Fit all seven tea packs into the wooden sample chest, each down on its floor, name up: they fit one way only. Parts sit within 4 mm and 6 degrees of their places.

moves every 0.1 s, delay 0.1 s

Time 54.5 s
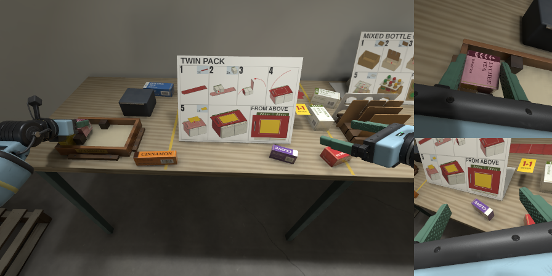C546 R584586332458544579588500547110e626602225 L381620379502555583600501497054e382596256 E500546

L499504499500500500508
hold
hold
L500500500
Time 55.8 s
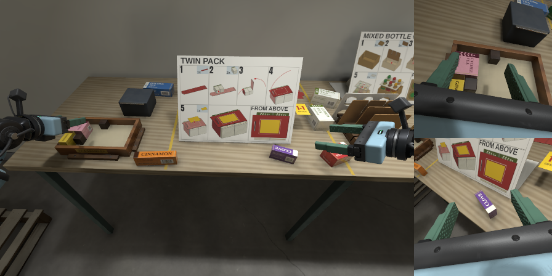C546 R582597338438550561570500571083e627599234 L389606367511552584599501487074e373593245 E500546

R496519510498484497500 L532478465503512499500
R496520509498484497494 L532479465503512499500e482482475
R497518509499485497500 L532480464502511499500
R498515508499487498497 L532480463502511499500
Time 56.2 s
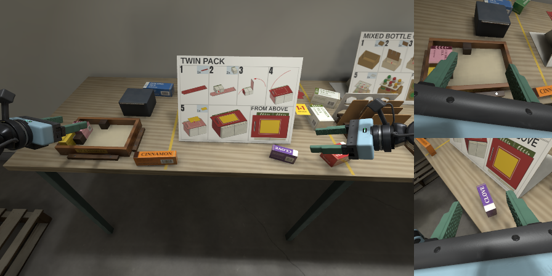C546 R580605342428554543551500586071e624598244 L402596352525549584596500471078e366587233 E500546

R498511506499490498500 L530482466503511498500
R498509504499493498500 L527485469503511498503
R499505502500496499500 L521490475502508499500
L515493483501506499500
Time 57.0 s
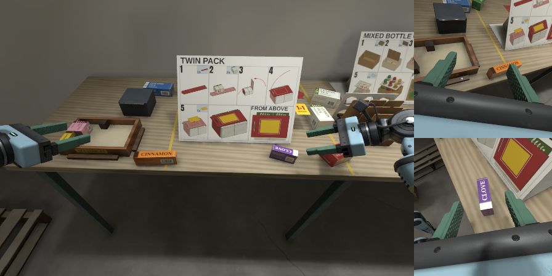C546 R579610345423557529535500593068e620597253 L419586332543544579588499452081e360579221 E500546

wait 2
R493509502500500500487
R486519504500501499477
R484524504
R487523504500500500489
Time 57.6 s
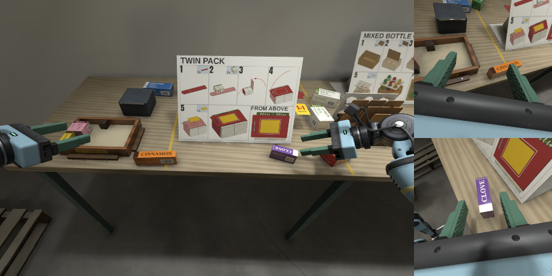C546 R575616346424557530536500593045e619598253 L418586332543544579588499452081e360579221 E500546

R492521503
R495517501500500500497
R498510501
R499505501
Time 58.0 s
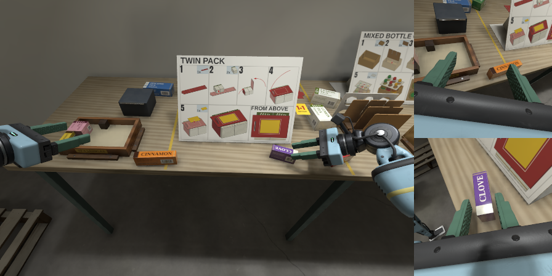C546 R572624347423557530536500593038e615602253 L418586332543544579588499452081e360579221 E500546

R500501500
hold
hold
R500500500500500500485
hold
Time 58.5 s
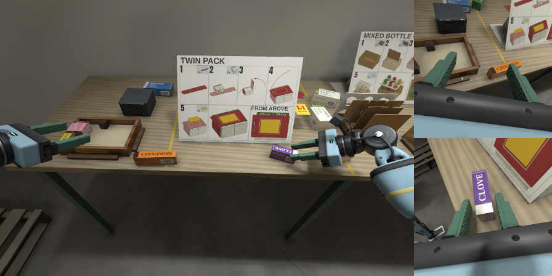C546 R572624347424557530536500593038e615602253 L418586332543544579588499452081e360579221 E500546

hold
hold
R500498500
R500487500
R498475500500501500500
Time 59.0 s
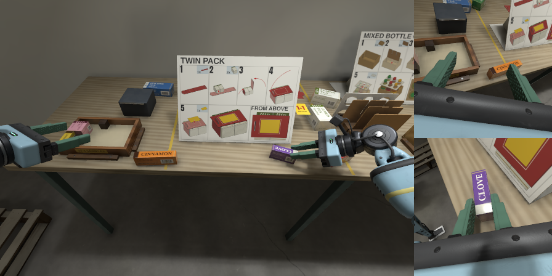C546 R572624347424557530536500593026e615602253 L418586332543544579588499452081e360579221 E500546

R493467498500504500500e504496499
R486465496499507500500
R476466494500512501500
R471469492500515501500
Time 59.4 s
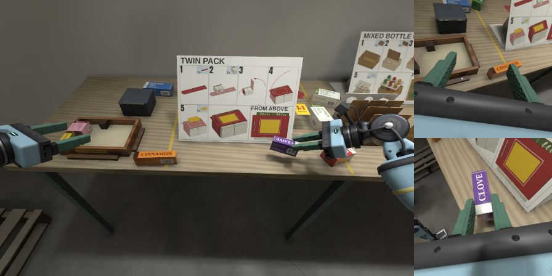C546 R569612346425558534541500591026e617600253 L418586332543544579588500452081e360579221 E500546

R470472491500514501500
R474476493500513500500
R479483495500511500500
R485489496500507501500
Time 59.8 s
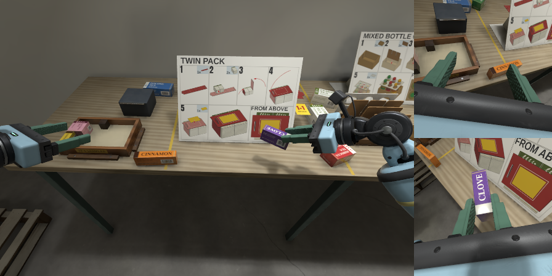C546 R557600343434557549559500580026e618601251 L418587332543544579588499452081e360579222 E500546

R493494498500504501500
hold
R500500500
hold
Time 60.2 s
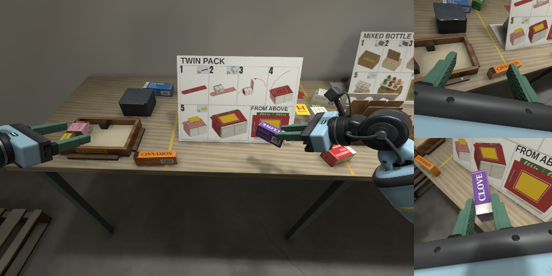C546 R553597342438557554565500576026e618601251 L418587332543544579588499452081e360579221 E500546

hold
B502502506
B506507518
B511512531
B515516543
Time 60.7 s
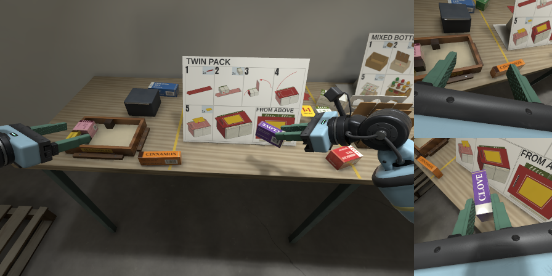C546 R553597342437557554565500576026e617601251 L418586332543544579588500452081e360579222 E500546

B518520553
B520524562
B522527569
B523529574
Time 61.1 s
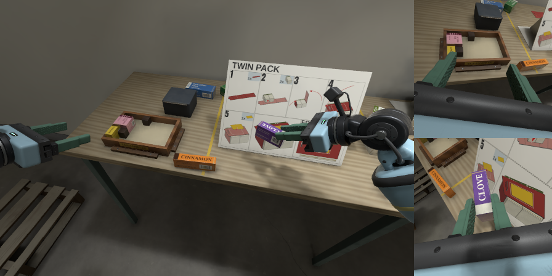C546 R553597342437557554565500576026e620601247 L418586332543544579588500452081e362579224 E500546

B524530576
B525531578
B524530576
L500500500 B523528572
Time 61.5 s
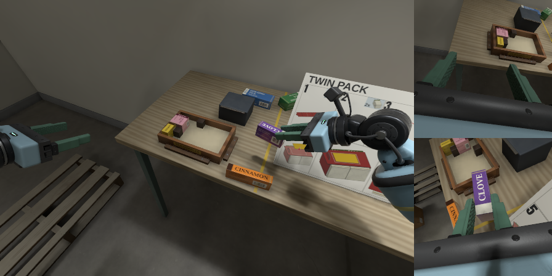C546 R553597342438557553565500576026e620601246 L418587332543544579588499452081e362579224 E500546

B521525565
B518522558
B515518548
B512514537
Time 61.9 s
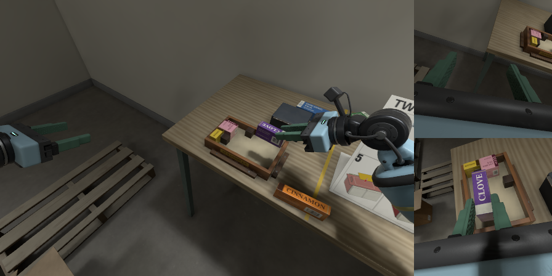C546 R553597342438557553565500576026e618601251 L419587332544544579588499452081e361579221 E500546

B508509524
B504504512
hold
hold
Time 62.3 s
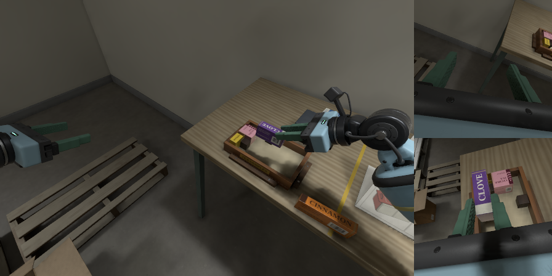C546 R553597342438557554565500576026e618601251 L419587332544544579588499452081e361579221 E500546

hold
hold
R500503512
R501507525
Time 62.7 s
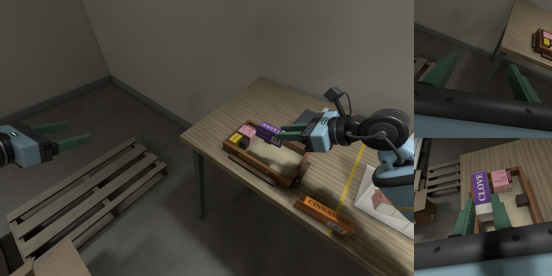C546 R553597342438557554565500576026e618601251 L419587332543544579588499452081e360579222 E500546

R501511535
R501513540500501500500
R501514537
R501514532
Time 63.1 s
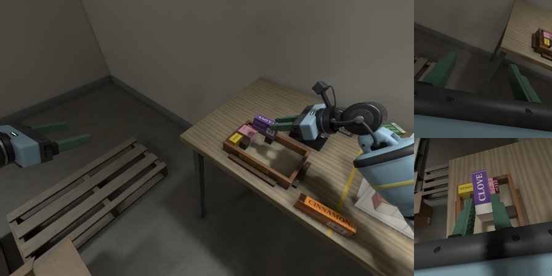C546 R553602357438557554565500576026e612601259 L419587332543544579588499452081e360579221 E500546

R501511525
R501508518
R501505510
hold
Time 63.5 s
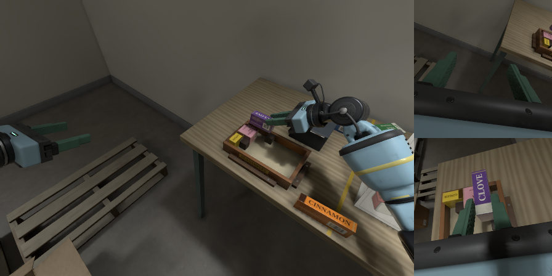C546 R554606367438557554565500576026e606599266 L419586332543544579588499452081e360579221 E500546

hold
hold
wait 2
R500501506498501497500
R500502512497501495500
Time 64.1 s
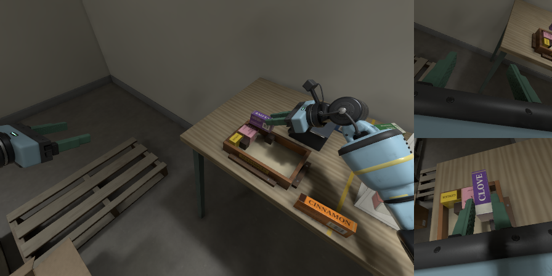C546 R554607368438557554566500575026e606599266 L419586332543544579588499452081e360579221 E500546

R500502514496501495500
R501504511496501496500
R501507506498500497500
R500511501
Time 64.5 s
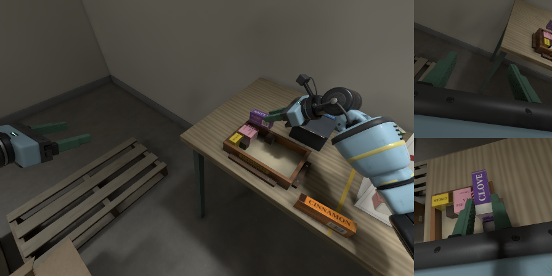C546 R554608373443565551567499575026e603595273 L419587332543544579588499452081e360579221 E500546

R498508498
R496503495
R497501496
R499503499
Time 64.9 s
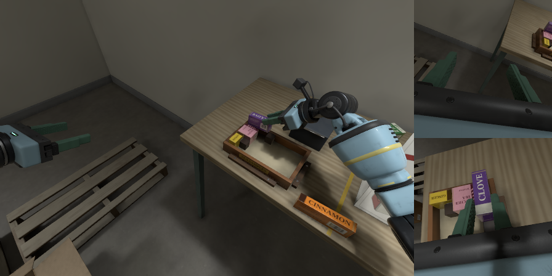C546 R553610372444565551567499575026e603596272 L419586332543544579588499452081e360579221 E500546

R500506500
R499509500
R497507502
R495502505
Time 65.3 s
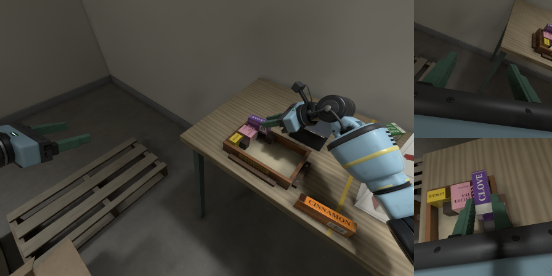C546 R553613372444565551567499575026e603597271 L419587332543544579588499452081e360579221 E500546

R496500504
R499501501500500501500
R501506499504500505500
R503509497507500508500
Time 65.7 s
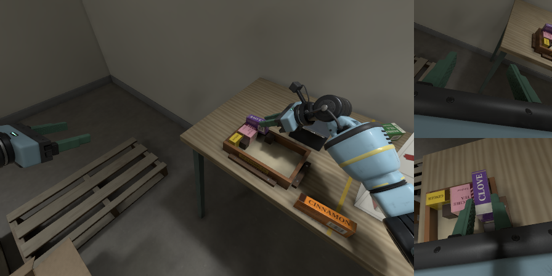C546 R552614373443564551566500575026e601597272 L419586332543544579588499452081e360579222 E500546

R503507497505500506500
hold
hold
hold
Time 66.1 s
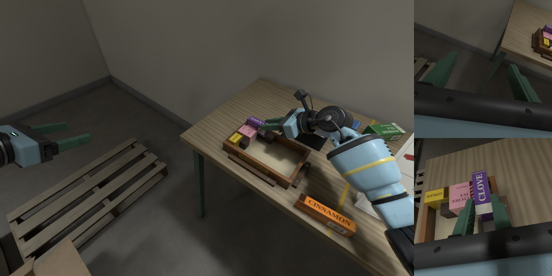C546 R552616372438556555566500575026e602601268 L419586332543544579588499452081e360579222 E500546

hold
hold
hold
R501500500
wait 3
R500505500
R500510500e495506497
R500513500
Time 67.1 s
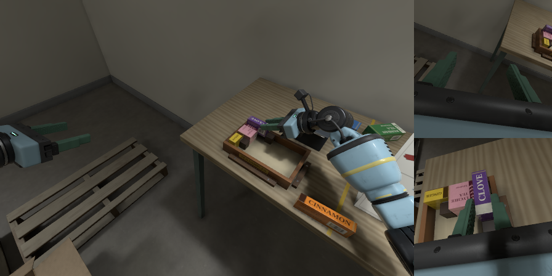C546 R553617372438556555566500575026e602601267 L419586332543544579588499452081e360579222 E500546

R501512500
R501507500
R500503500500501500508
R500501500
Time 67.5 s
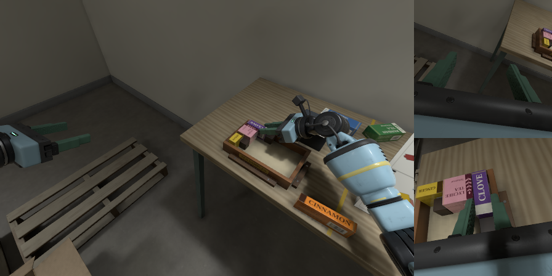C546 R553621372438556555566500575026e600603266 L419586332543544579588499452081e360579221 E500546

R500501500500500500500
hold
R500498500
R502489498
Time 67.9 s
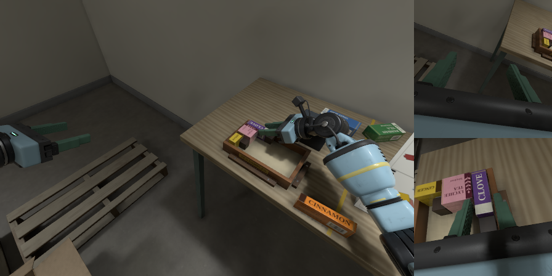C546 R553622372439556555567500575034e600603266 L419586332543544579588499452081e360579222 E500546

R504480495500500500516
R504474488500503500500
R503474479500506500539
R502477468500510500500
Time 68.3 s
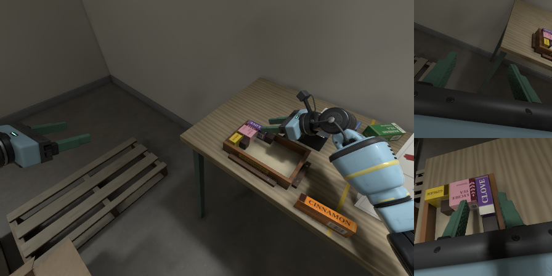C546 R554613368440556557569500572057e606602263 L419586332543544579588499452081e360579221 E500546

R502481461500513500536
R501485456500514501500e514513465
R501486456500515501514
R501489459500514501500
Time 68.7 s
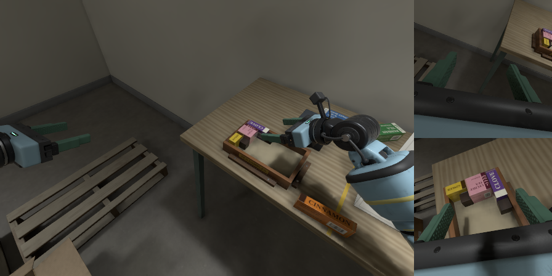C546 R555606354450556566580499560100e612606253 L419586332543544579588499452081e360579222 E500546

R502492464500512500500
R501495472500509500500
R501496480500507500500
R500499489
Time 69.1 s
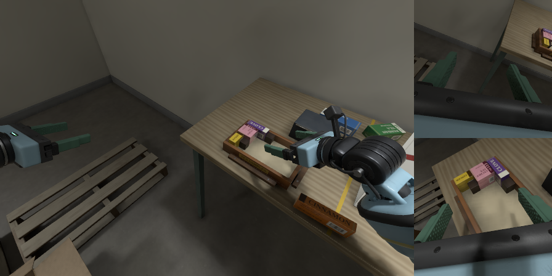C546 R556602338463555575590499545106e614610242 L419587332543544579588499452081e360579222 E500546

R500500497
hold
hold
hold
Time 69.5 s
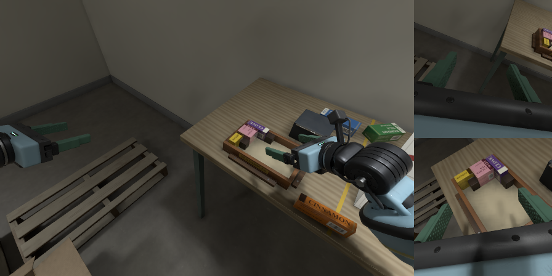C546 R556602335466556576591500542106e613611240 L419587332543544579588499452081e360579221 E500546

hold
B500499498
B499499491
B499498482
B499497473
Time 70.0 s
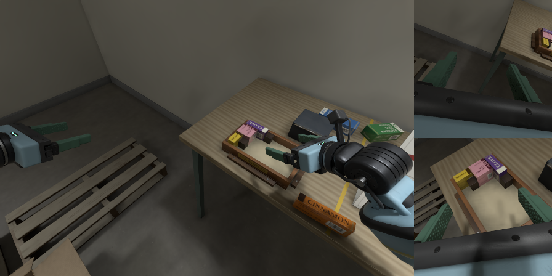C546 R556602335466556576591500542106e614611239 L419587332543544579588499452081e361579223 E500546

B499496464
B499495455
B499494447
B498493441
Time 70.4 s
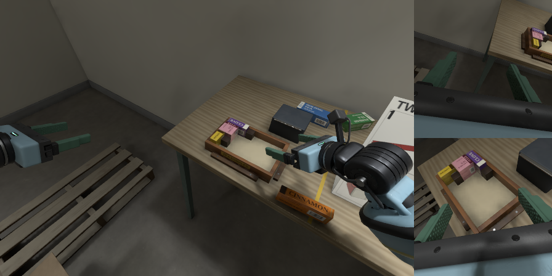C546 R556602335466556576591500542106e614611240 L419587332543544579588499452081e360579222 E500546

B497492434
B497492429
B498492424
B498491421
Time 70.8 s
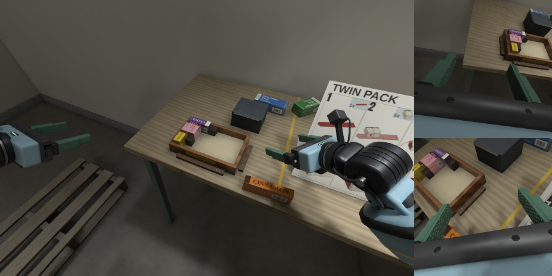C546 R556602335465556576591500542106e613611240 L419587332543544579588499452081e360579222 E500546

B497491420
B497491418
B497491418
B497491419
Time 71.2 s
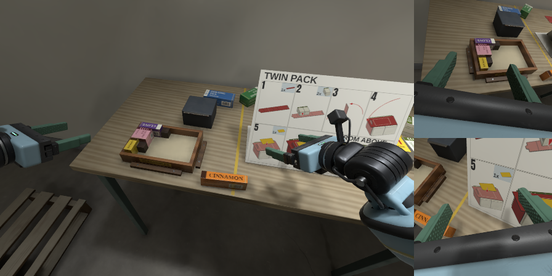C546 R556602335465556576591500542106e613611240 L419587332543544579588499452081e360579222 E500546

B497491422
B497491425
B498492429
B498493435
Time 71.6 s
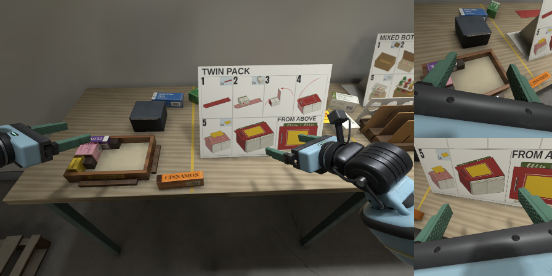C546 R556602335465556576591500542106e614611240 L419587332543544579588499452081e360579222 E500546

R499500500 B498493441
B498494448
B499495456
B499496465
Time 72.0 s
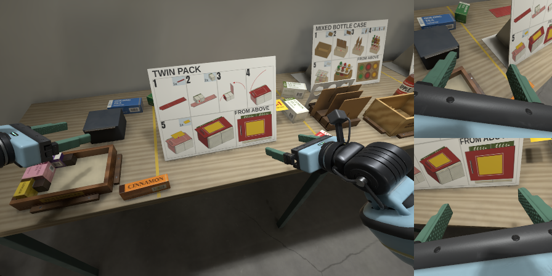C546 R556602335465556576591500542106e613611240 L419587332543544579588500452081e360579222 E500546

B499497474
B499498483
B500499492
hold
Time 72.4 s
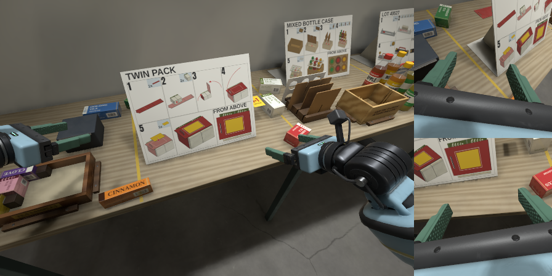C546 R555602335465556576591500542106e613611240 L419587332543544579588500452081e360579221 E500546

hold
hold
hold
R510502510500498500500
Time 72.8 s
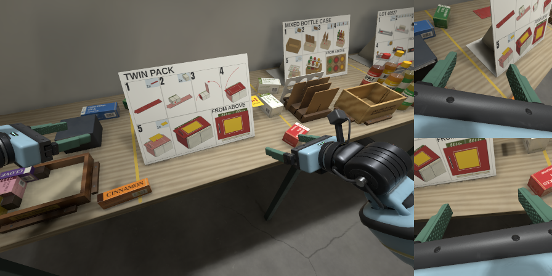C546 R556602335465556576591500542106e613611240 L419587332543544579588499452081e360579221 E500546

R520504520500495500500
R528506528500493500500
R531508532500492500500
R533510534500491500500
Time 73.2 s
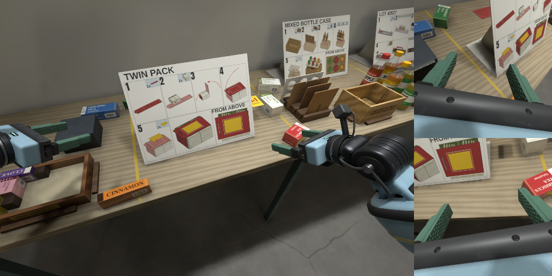C546 R564604345460556573587500549106e619605243 L419587332543544579588499452081e360579221 E500546

R533511534500491500500
R533513534500492500500
R532514533501492500500
R529515530501493500500
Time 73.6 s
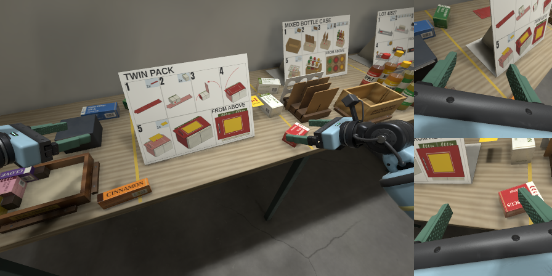C546 R577608357451556567581500559106e620600248 L419587332543544579588499452081e360579222 E500546

R527515527500494499500
R521512521500495499500
R515508514500496499500
R507505507
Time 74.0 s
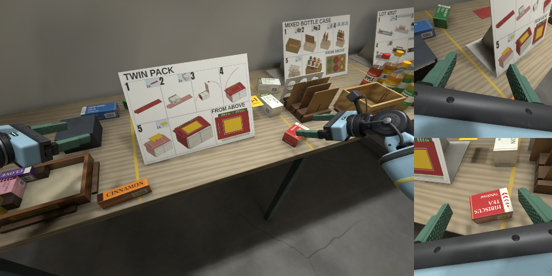C546 R588613369445555562575500566106e617597258 L419587332543544579588499452081e360579221 E500546

hold
hold
hold
hold
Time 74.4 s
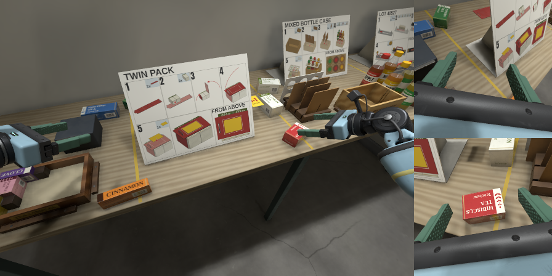C546 R590615370444556561574499568106e616596260 L419586332543544579588499452081e360579222 E500546

hold
R500500501
hold
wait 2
R495511500500501501495
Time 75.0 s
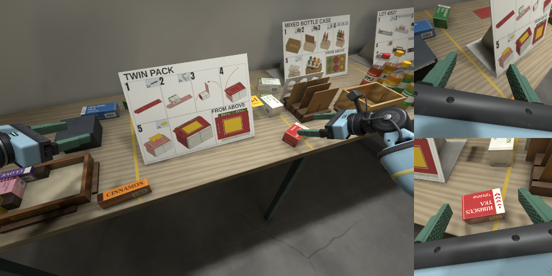C546 R590615371444556561574499567106e616596261 L419587332543544579588499452081e360579221 E500546

R491521501500502501491
R491524502
R495518503500501500497e490508501
R498512501
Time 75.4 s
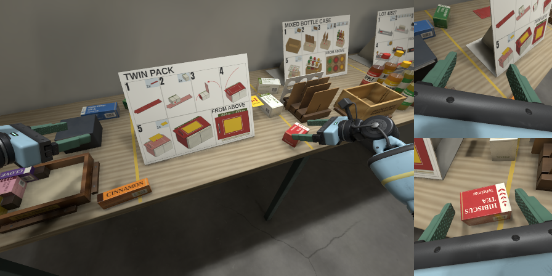C546 R587623372445556562575500566094e612599260 L419587332543544579588499452081e360579222 E500546

R499505500
hold
hold
R500500500500500500485
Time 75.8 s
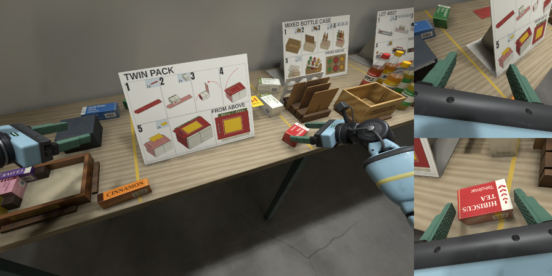C546 R587625372445556562575500566094e612600260 L419587332543544579588499452081e360579222 E500546

hold
hold
hold
R500497500
R499485499
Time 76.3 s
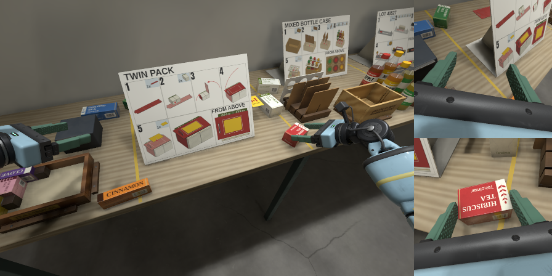C546 R587625372445556562575500566081e612600260 L419587332543544579588499452081e360579222 E500546

R496472498500499500500
R484468491500496500500
R469471484500493500500
R458477479500491500500
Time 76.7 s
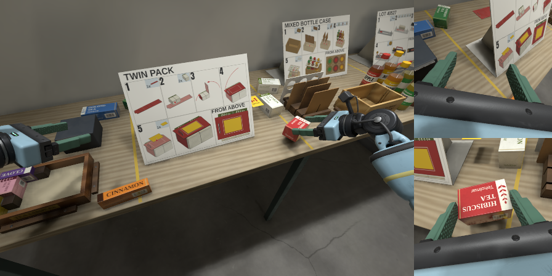C546 R582614369443556560573500569081e614598260 L419587332543544579588499452081e360579222 E500546

R452482476500490500500
R450487474500490501500
R451488474500490501500e493508500
R450489474500489500500
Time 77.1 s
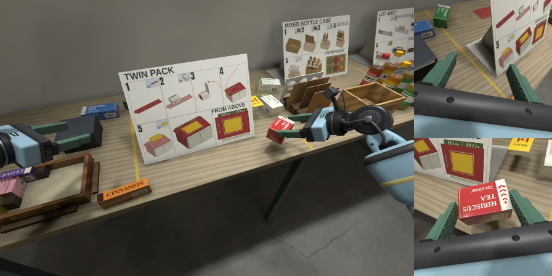C546 R562607359435556552563500578081e615599258 L419587332543544579588499452081e360579222 E500546

R450489474500489500500
R450490474500489500500
R450493474500490500500
R453494476500490500500
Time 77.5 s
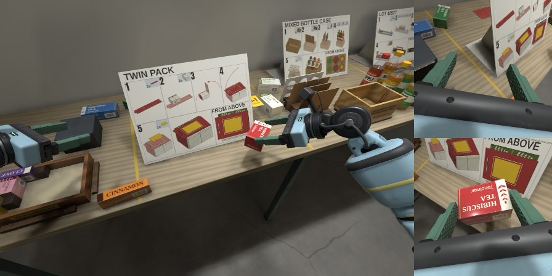C546 R540602347428556541549500587081e611601260 L419586332543544579588499452081e360579222 E500546

R457495477500491500500
R467497482500493500500
R476499487500495501500
R487499493500497501500
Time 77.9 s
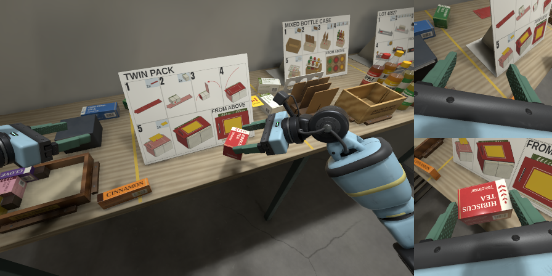C546 R523601339424556532539500592081e605603263 L419586332543544579588499452081e360579222 E500546

hold
hold
hold
B500501503
B500503511
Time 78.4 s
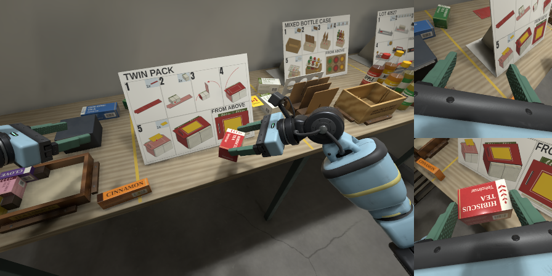C546 R521601338423556531537500593081e604603264 L419586332543544579588499452081e360579222 E500546

B500507523
B499511536
B499514546
B499517556
